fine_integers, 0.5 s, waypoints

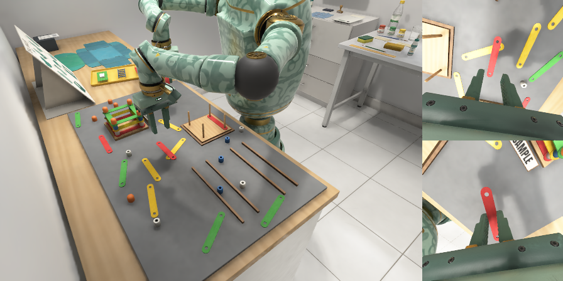R 403 -20 119, -1 0 -100, 99 -16 -1, 17. L 475 264 103, 0 0 -100, 94 34 0, 32. Base. Camera 508 908 550, -22 -75 -63, -95 30 -2
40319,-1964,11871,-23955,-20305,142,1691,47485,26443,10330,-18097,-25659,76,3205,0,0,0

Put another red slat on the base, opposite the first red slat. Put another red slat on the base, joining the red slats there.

40305,-1951,11876,-23949,-20307,146,902,47612,26116,7912,-18022,-25793,103,3205,-3,-6,1
